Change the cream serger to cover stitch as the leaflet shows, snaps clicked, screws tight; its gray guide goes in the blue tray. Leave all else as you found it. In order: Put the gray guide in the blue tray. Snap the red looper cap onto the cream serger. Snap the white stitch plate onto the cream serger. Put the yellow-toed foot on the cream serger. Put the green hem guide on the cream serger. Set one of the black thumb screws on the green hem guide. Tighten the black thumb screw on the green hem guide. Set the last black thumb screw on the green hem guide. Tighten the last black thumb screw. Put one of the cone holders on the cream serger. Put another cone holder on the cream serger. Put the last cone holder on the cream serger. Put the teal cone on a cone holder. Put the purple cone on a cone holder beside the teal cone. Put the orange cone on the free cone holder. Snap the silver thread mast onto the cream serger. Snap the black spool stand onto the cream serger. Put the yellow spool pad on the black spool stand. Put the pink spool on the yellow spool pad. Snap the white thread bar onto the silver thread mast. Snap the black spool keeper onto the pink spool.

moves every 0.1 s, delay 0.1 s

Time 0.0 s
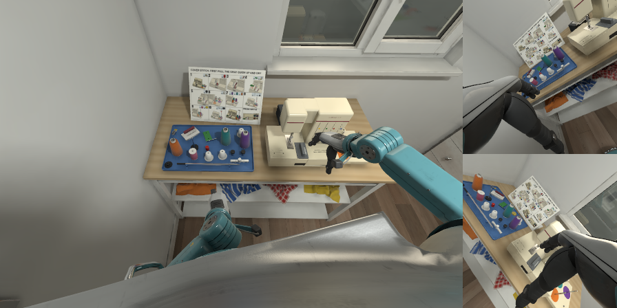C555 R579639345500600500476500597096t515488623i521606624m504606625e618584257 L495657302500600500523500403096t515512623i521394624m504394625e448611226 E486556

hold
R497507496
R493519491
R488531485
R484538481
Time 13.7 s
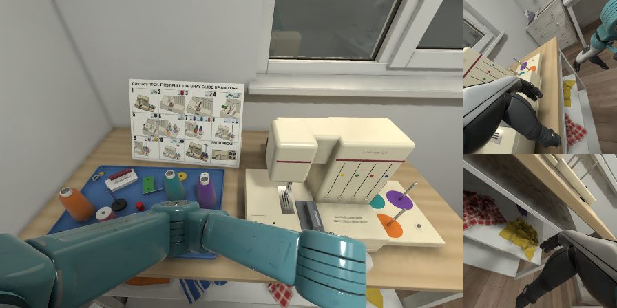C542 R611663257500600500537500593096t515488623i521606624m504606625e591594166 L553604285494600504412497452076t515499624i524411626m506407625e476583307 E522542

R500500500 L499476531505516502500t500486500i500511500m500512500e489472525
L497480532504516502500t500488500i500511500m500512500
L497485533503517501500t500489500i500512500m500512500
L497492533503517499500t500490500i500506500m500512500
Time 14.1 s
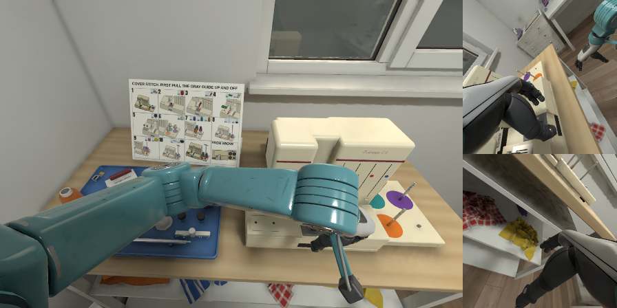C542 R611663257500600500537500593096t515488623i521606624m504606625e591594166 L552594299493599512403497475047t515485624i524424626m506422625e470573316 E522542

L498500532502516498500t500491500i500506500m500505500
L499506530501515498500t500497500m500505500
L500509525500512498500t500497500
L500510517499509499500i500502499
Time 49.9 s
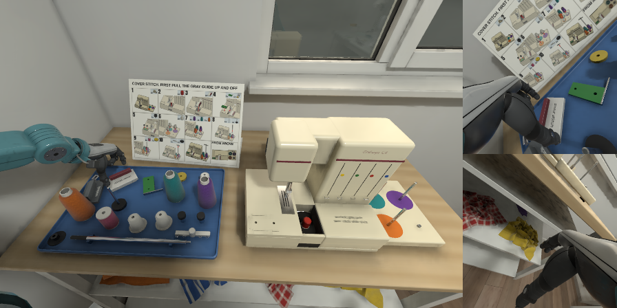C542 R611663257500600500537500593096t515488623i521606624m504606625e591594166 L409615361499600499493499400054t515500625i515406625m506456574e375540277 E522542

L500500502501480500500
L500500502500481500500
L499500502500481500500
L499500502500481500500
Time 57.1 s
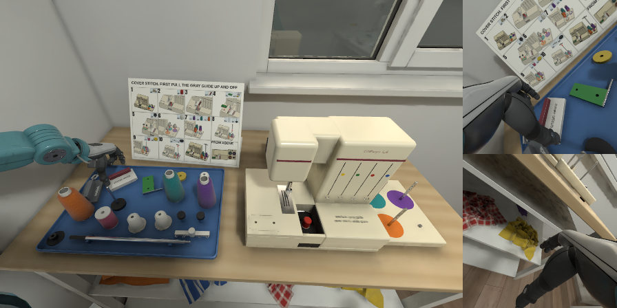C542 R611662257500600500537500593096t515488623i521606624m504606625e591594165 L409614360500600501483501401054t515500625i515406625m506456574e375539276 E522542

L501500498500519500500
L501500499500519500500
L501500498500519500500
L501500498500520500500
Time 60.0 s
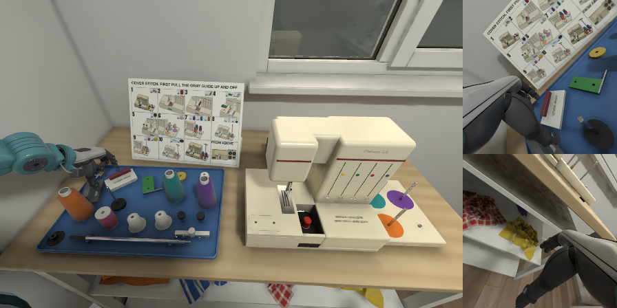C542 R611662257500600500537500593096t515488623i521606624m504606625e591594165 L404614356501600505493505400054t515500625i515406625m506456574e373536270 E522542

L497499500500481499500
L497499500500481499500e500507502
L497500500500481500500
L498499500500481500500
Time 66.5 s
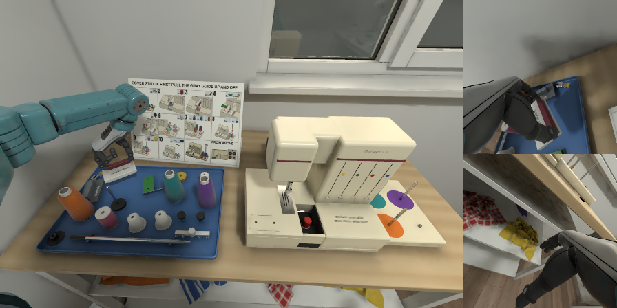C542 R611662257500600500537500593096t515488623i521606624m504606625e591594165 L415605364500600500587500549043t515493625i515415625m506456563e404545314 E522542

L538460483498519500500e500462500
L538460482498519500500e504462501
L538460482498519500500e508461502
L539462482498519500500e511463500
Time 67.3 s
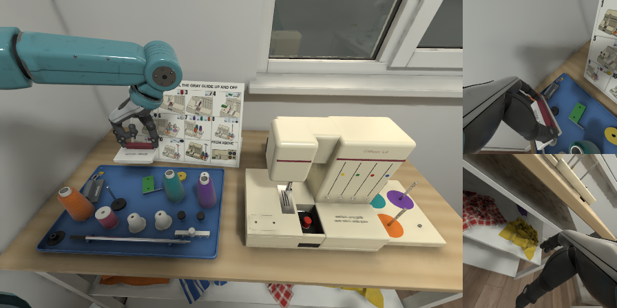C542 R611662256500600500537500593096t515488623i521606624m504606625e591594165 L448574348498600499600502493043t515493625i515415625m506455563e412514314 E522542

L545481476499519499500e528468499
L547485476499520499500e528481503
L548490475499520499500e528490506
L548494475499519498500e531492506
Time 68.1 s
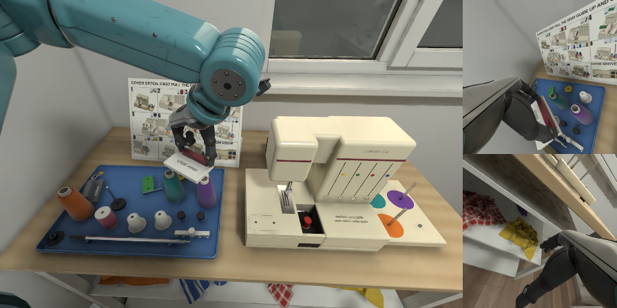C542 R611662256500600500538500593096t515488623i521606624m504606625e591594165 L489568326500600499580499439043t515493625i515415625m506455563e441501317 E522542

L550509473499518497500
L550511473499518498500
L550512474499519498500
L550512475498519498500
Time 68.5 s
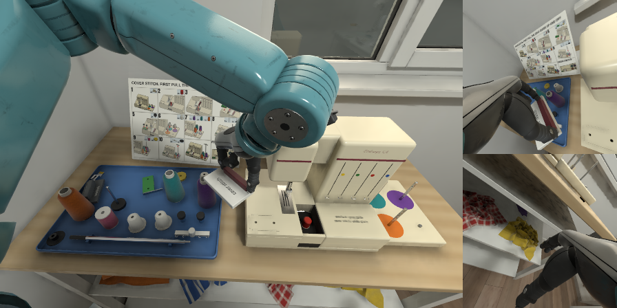C542 R611662257500600500537500593096t515488623i521606624m504606625e591594165 L511572314502600497560497420043t515493625i515415625m506455563e460502316 E522542

L550513477499519498500
L551515479499519498500e540508490
L551517483499520498500e539512489
L549519488500520499500e534528497
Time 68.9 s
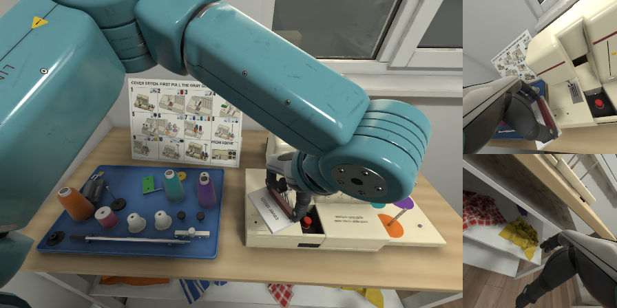C542 R611662257500600500537500593096t515488623i521606624m504606625e591594165 L532579305502600495535494407043t515493625i515415625m506455563e478506312 E522542

L547523498501520499500e528542504
L544527508502519499500e521549506
L537531519503518500500e514549506
L530532526504516500500e507548506
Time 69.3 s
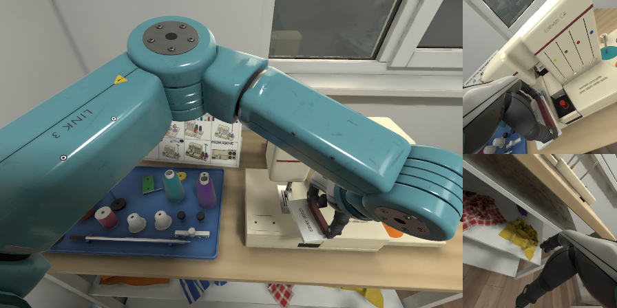C542 R611662257500600500537500593096t515488623i521606624m504606625e591594165 L551590307500600496508496400043t515493625i515415625m506455563e488525313 E522542

L520531523504511500500e502542505
L511525515503507500500e500532503
L504515508
hold
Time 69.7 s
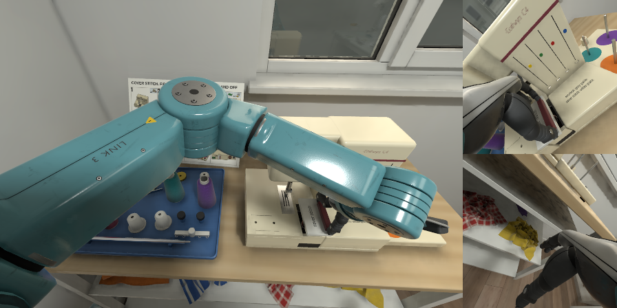C542 R611662256500600500537500593096t515488623i521606624m504606625e591594165 L557600313499600500496500400043t515493625i515415625m506455563e489538314 E522542

hold
hold
hold
hold
L501504505500499501500
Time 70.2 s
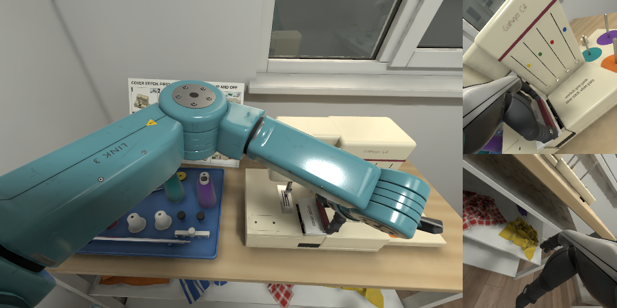C542 R611662256500600500537500593096t515488623i521606624m504606625e591594165 L557600314500600500496500400043t515493625i515415625m506455563e489538315 E522542

L502508508500499503500e503510498
L502509506e503514498
L501508502e501513499
L499505500501500500500e499510500
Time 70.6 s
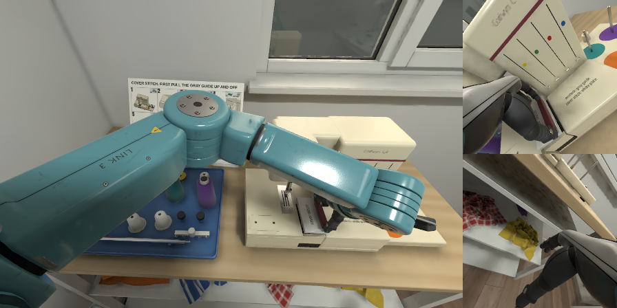C542 R611662256500600500537500593096t515488623i521606624m504606625e591594165 L558603316497600500497500400043t515493625i515415625m506455563e490543314 E522542

L498503500e498509501
L498502501e498509501
L499504500t504466494e498510500
L500506500e499511499
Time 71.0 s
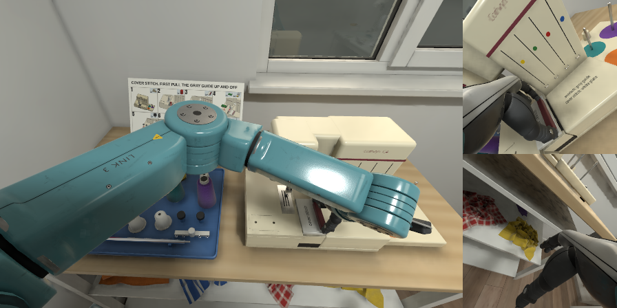C542 R611662256500600500537500593096t515488623i521606624m504606625e591594165 L557605316497600501497500400043t516493625i515415625m506455563e489547314 E522542

L500509500e500512498
L501511500e500512498
L500513500e500513498
L500513500t501465494
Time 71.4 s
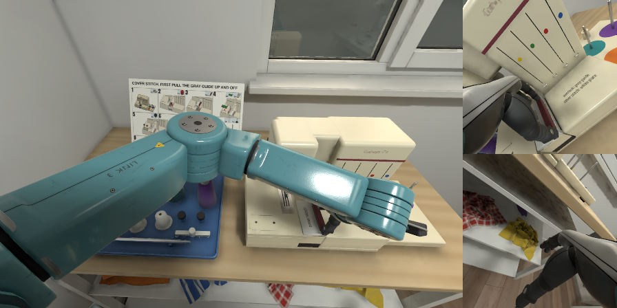C542 R611662257500600500537500593096t515488623i521606624m504606625e591594166 L558606317497600501497501400043t516493624i515415625m506455563e489550314 E522542

hold
hold
L499507499t501471497i503527497
L499502499t501480499i502519499
L499501500t500494500i500507500
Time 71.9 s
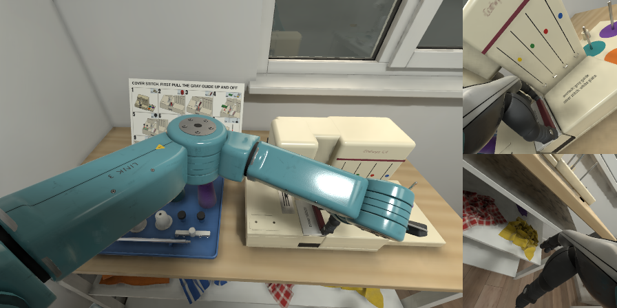C542 R611662257500600500537500593096t515488623i521606624m504606625e591594166 L557606316497600501497501400043t515493624i514415625m506455563e489551314 E522542

Lt500501500i500501500
Lt500501500i500499500
Lt500502500i500499500
L500501499t500502500i500498500
Lt500505500i500495500m500500502
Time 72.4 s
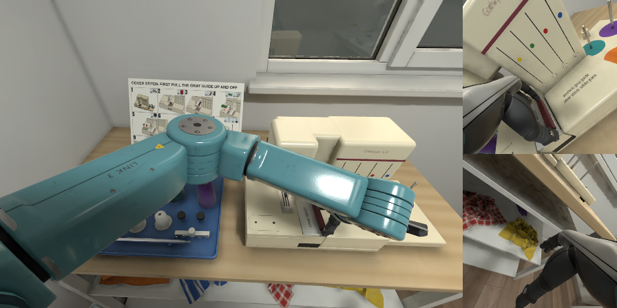C542 R611662257500600500537500593096t515488623i521606624m504606625e591594165 L557606316497600501497501400048t515496624i514412625m506455563e489551314 E522542

Lt500506500i501492500m500501506
Lt500504500i501492500m500500506
Li501493500m500500506
L500498500t500497500i501503500m500500506
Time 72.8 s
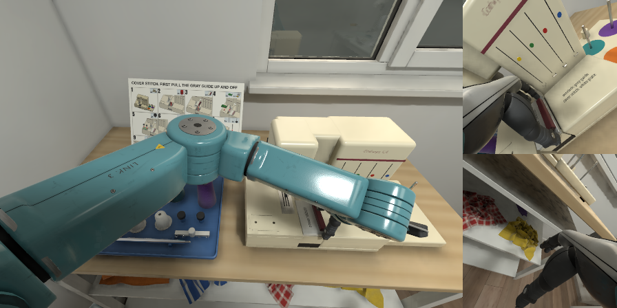C542 R611662257500600500537500593096t515488623i521606624m504606625e591594165 L557606316497600501497501400057t515501624i515403625m506456569e489551314 E522542

L497487498499501500500t500495500i500505500
L493475495498504500500t500495500
L484466488497509500500t500495500i500505500e483480513
L475462481496514500500t500495500i500506500e475467517
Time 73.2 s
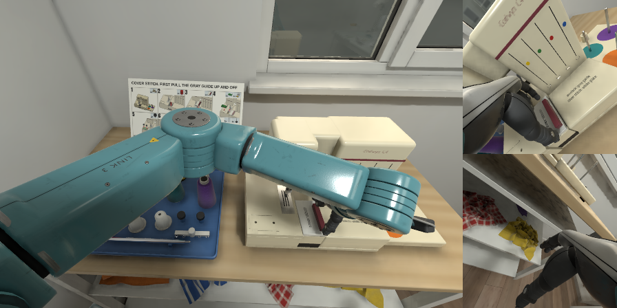C542 R611662257500600500537500593096t515488623i521606624m504606625e591594165 L554597313497600498490498401049t515496624i515409625m506456574e485546317 E522542

L470462477495517500500t500495500e471456516
L468462477495517500500t500495500i500505500e467453513
L465463481495516501500t500496500i500506500e463458510
L461465487495515501500t500496500e456470510
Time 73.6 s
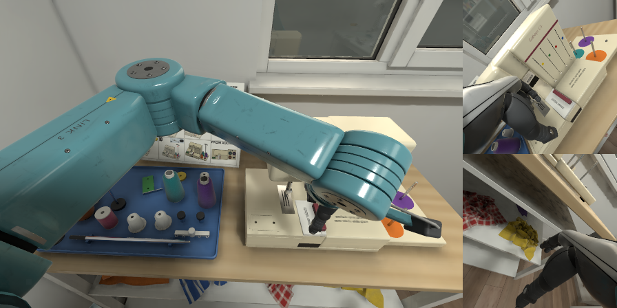C542 R611662257500600500537500593096t515488623i521606624m504606625e591594165 L540581304496600493466493406040t515491624i515416625m506456574e471528323 E522542

L456470497496513501500t500496500i500505500
L452474506497511500500t500496500i500505500
L451478513497509500500i500505500
L451482518498507500500t500497500i500505500
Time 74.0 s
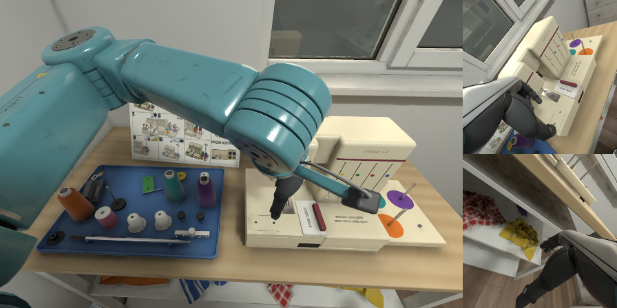C542 R611662257500600500537500593096t515488623i521606624m504606625e591594165 L521570305496599490451489413032t515486624i515422625m506456574e447524326 E522542

L451486522499505500500t500496500i500505500
L452489525499504499500t500496500i500505500
L453491527499503499500t500496500i500505500
L453493529500502499500t500496500i500505500
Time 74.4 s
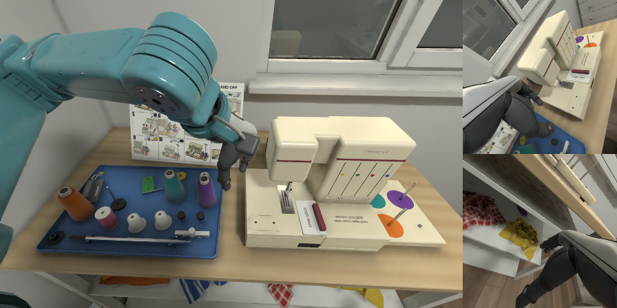C542 R611662257500600500537500593096t515488623i521606624m504606625e591594165 L500565316497599489445489417026t515482624i515428625m506456574e419527321 E522542

L453495529500501499500t500496500i500505500
L453498529t500496500i500505500
L453502528501500499500t500495500i500505500
L452506528501499499500t500495500i500505500
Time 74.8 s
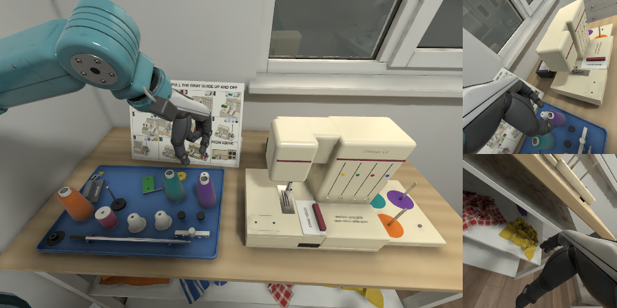C542 R611662256500600500537500593096t515488623i521606624m504606625e591594165 L480564328499599490444491418018t515478624i516434625m506456574e396533308 E522542

L452510526501498499500t500495500i500505500
L452513524501497500500t500495500i500505500
L453515523502497500500t500495500i500505500
L453517522502497499500t499495500i500505500
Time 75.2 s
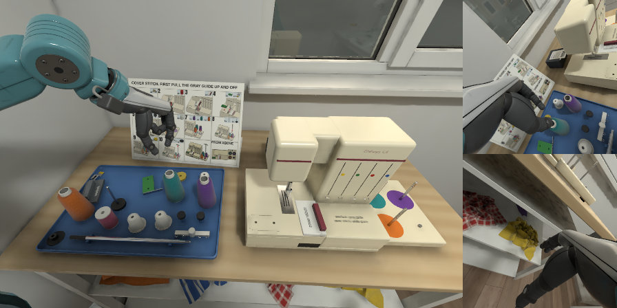C542 R611662257500600500537500593096t515488623i521606624m504606625e591594165 L460569339500600491447492415009t516472625i516439626m506456574e383537292 E522542

L453520521501496500500t500495500i501505500
L453522520501495500500t500495500i501506500
L454524519502495500500t500495500i501506500
L455526518502495500500t500495500i501506500
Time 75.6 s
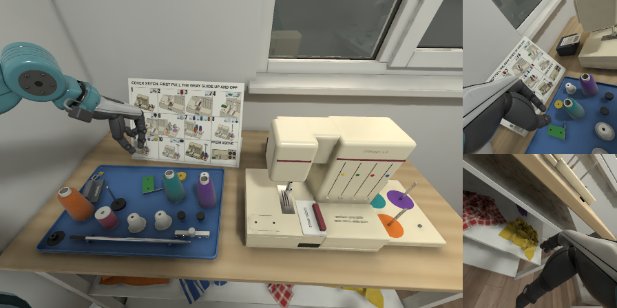C542 R611662257500600500537500593096t515488623i521606624m504606625e591594165 L440578347501600493452494412000t515466625i516446626m506456574e376537279 E522542

L455527517502495500500t499495500e494502483
L455528517502494500500t500495500i500502499e495503485
L456529516502494500500t500495500e497503490
L457530515502494501500i499500500
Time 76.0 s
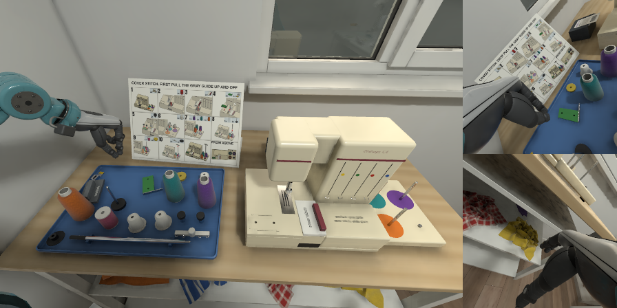C542 R611662257500600500537500593096t515488623i521606624m504606625e591594165 L421590355502600495460496409000t515463625i517451625m506456574e374538273 E522542

L457531514502493501500t500497499
L458532513502493501500
L458533513502493501500t501495498i501504499m500500499
L459533513502494501500t501494498m500500497
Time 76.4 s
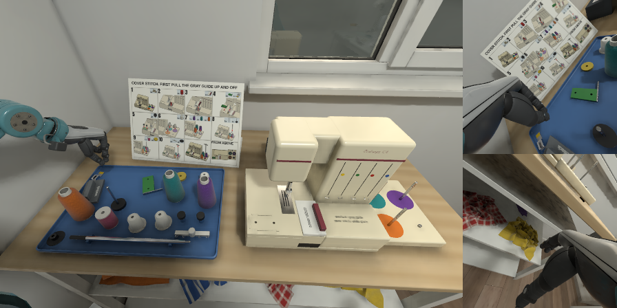C542 R611662257500600500537500593096t515488623i521606624m504606625e591594165 L403604361502600498469498405000t515461625i517449625m506456574e374539272 E522542

L459533512501494501500
L462531511501493501500m500500497
L469525509502494501500m500500497
L477518507502496501500
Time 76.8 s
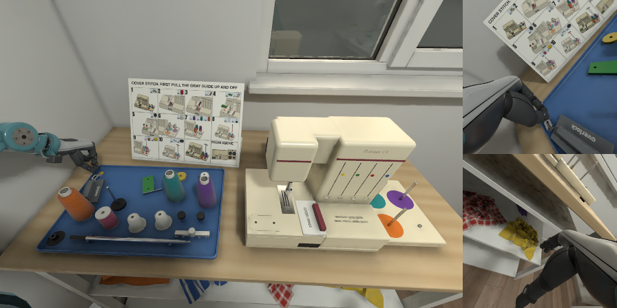C542 R611662257500600500537500593096t515488623i521606624m504606625e591594165 L387617365501600499477500403000t515460624i517449625m506456570e375540277 E522542

L487509504t500496499
hold
L500500500
hold
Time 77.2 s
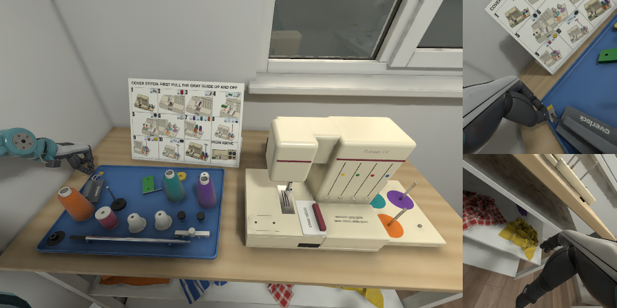C542 R611662257500600500537500593096t515488623i521606624m504606625e591594165 L383619367500600500479500402000t515461625i517449625m506456569e376541278 E522542

L501501500i500503499
L502508500
L502515499499501501500
L501516499i501503499
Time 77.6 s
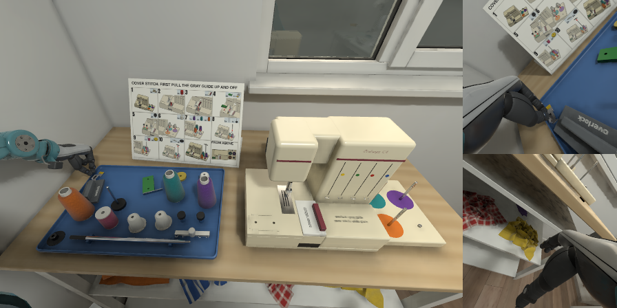C542 R611662257500600500537500593096t515488623i521606624m504606625e591594165 L384621366500600500479500402000t515460624i517449625m506456569e376541279 E522542

L500513500500500500500
L500507500
Lt501497498i501506498
hold
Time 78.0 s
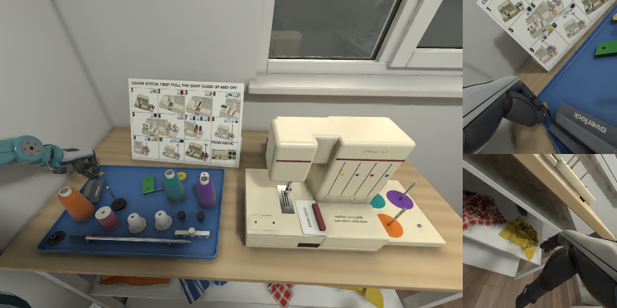C542 R611662257500600500537500593096t515488623i521606624m504606625e591594165 L384625367500600501479501402000t515461624i517450625m506456569e377542281 E522542

Li501505498
L501504499
L506504500t500496499
L512504502
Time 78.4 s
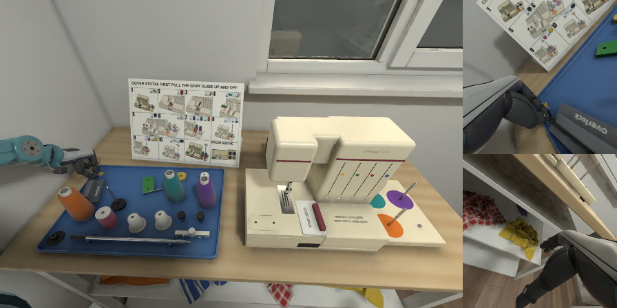C542 R611662257500600500537500593096t515488623i521606624m504606625e591594165 L385625367500600501479501402000t515462624i518452625m506456569e377542281 E522542

L515504504i500499500
L516504504t501491498i500503499
L516504504t502489497i501505498m500500498
L515504504t502488496i501507497m500500497
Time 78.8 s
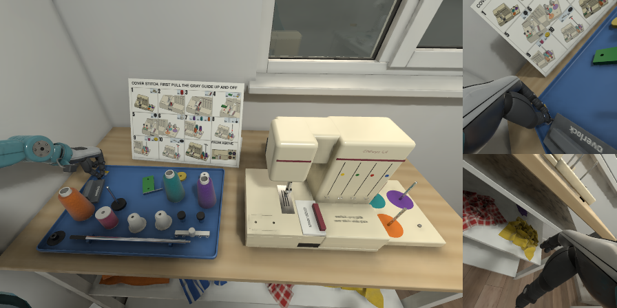C542 R611662257500600500537500593096t515488623i521606624m504606625e591594165 L390625369500600500479500402000t514462624i518451625m506456569e377542283 E522542

L510504502i501512495
Lt502488496m500500497
hold
Lm500499498
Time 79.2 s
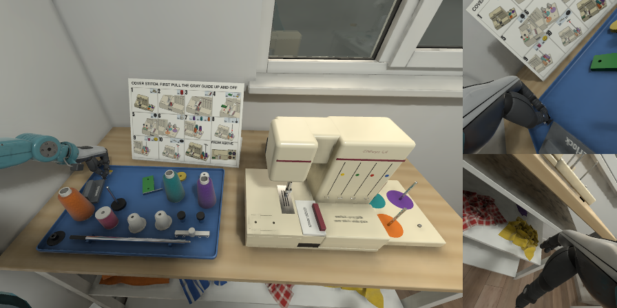C542 R611662257500600500537500593096t515488623i521606624m504606625e591594165 L393625370500600500479500402000t512461624i517452624m506456565e378542284 E522542

L501502500t504488497
L500491503500499500500t504494498i501504498m500500501
L500479507500496501500t503505500i499490501m500500506
L499471516500490502500t502512500i498479502m500501510
L498471524500485502500t501513501i498482501m500501508
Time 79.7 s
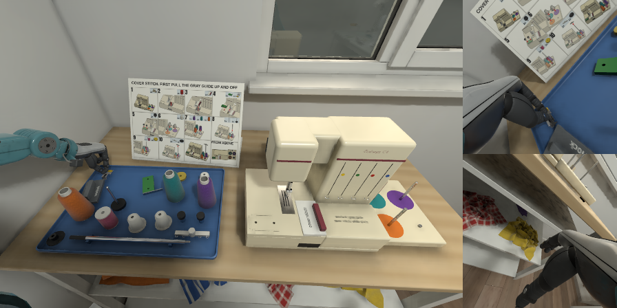C542 R611662257500600500537500593096t515488623i521606624m504606625e591594165 L393619371499600500483500402000t514463624i517448625m506456567e378542284 E522542

L498476525500482502500m500501504
L499481521500481503500t500504500m500500502
L501485515500482504500
L501490510499482504500
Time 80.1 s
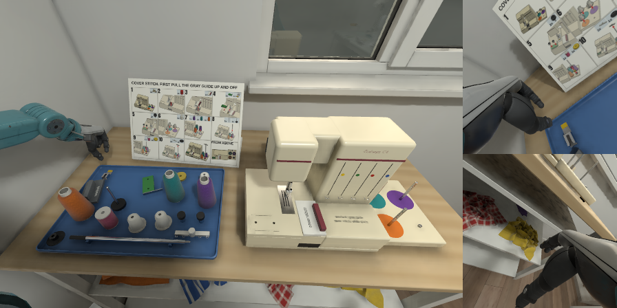C542 R611662257500600500537500593096t515488623i521606624m504606625e591594165 L392610381496600499509499400014t515474625i515433626m506457574e381542289 E522542

L502493507499482503500
L503495505500482503500
L504496504500482504500
L504498503499482504500
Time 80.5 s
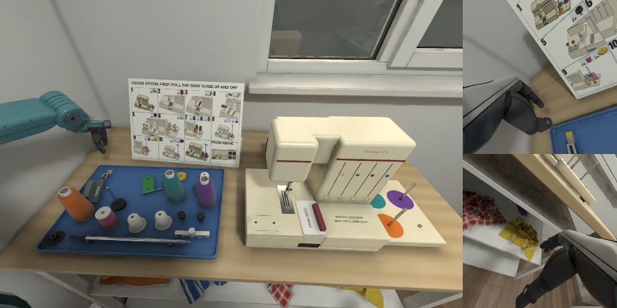C542 R611662257500600500537500593096t515488623i521606624m504606625e591594165 L393607384491600497535500406015t515474624i515432626m506456574e384543295 E522542

L503499501498482504500e511499515
L503500499498482503500
L503501498498482503500
L503503497498482503500
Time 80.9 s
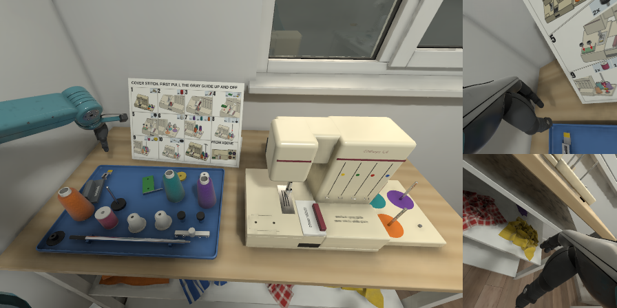C542 R611662257500600500537500593096t515488623i521606624m504606625e591594165 L394606384488599492558500419015t515474624i515432626m506456574e389543301 E522542

L502505496498482503500
L501506494498482502500
L500508492497482502500
L499510490497482502500
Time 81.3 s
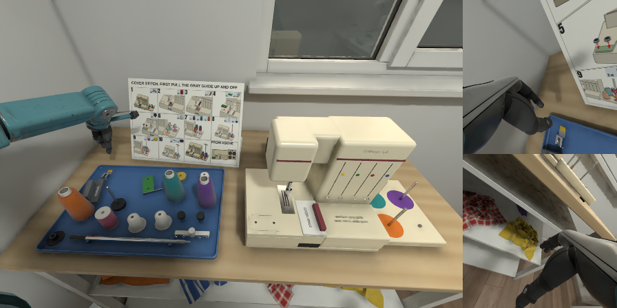C542 R611662256500600500537500593096t515488623i521606624m504606625e591594165 L395608382488598486576500435015t515474624i515432626m506456574e393544305 E522542

L498513488498482502500
L497515486498482501500
L496516484498482501500
L496517484498483501500e506503504
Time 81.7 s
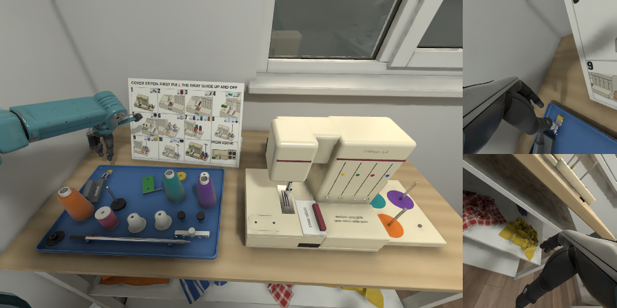C542 R611662257500600500537500593096t515488623i521606624m504606625e591594165 L394614375491597479592500461015t515474624i515432626m506456574e398547309 E522542

L496515485498487500500
L496511489499490500500
L498507493
hold
